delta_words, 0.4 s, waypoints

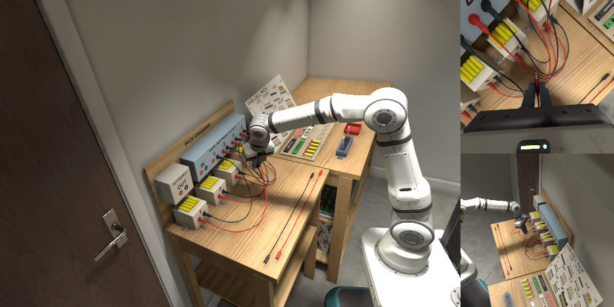R 27 671 916, -10 94 33, 96 0 30, 9. Base. Camera 821, -7 55 83, 99 12 0

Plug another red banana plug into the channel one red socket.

R left 79 up 34 near 8 ccw 26 close 9 B500500500
